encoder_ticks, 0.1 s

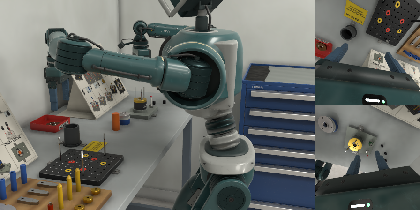R joints 82 104 -74 113 -85 97 -13, 293 -507 169, 0 0 -100, 39 -92 0, 44. L joints 102 15 -94 82 -79 91 -113, 483 21 188, 0 0 -100, 0 100 0, 110. Torso joints 401. Base. Camera 28 1324 570, 10 -95 -28, -99 -10 1
2986,3230,1201,3330,1077,3150,1895,44,3205,2219,983,2986,1152,3083,766,110,401,0,0,2048

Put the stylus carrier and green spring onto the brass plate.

2965,3231,1178,3301,1060,3113,1892,18,3205,2219,983,2986,1152,3083,766,110,401,0,0,2048
